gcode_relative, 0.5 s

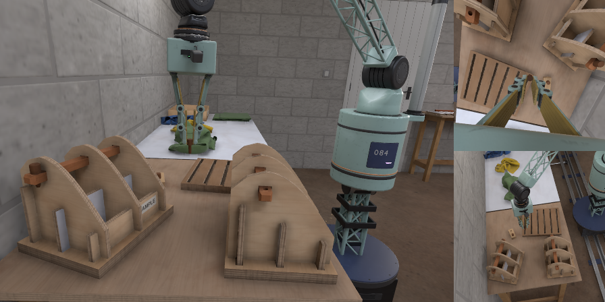R 515 -803 170, 0 -2 -100, 12 -99 2, 14. Camera 1235 -729 338, -96 4 -28, 3 100 4

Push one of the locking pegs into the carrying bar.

G91 G1 X57.4 Y86.6 Z47.9 A-0.4 B-0.1 C-5.5 S0.0
